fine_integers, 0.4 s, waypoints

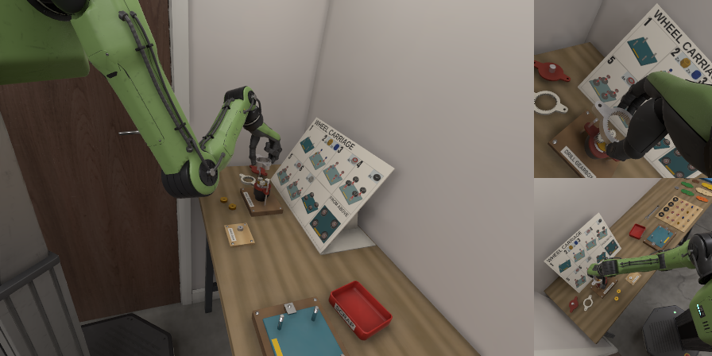R 476 -324 159, -2 -4 -100, 84 -55 0, 51, tips 15 12 125, 24 78 126, 6 78 125, -10 43 56. Base. Camera -287 -607 533, 83 28 -47, 38 -92 12
47609,-32419,15903,27409,14820,-602,5078,1522,1247,12455,2386,7838,12557,643,7812,12549,-1012,4263,5590,0,0,0

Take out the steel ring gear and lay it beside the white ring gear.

53308,-18038,14620,23108,21271,-59,3600,1637,3379,12143,2261,6721,12416,634,6781,12317,-1009,4225,5622,-3,0,-5
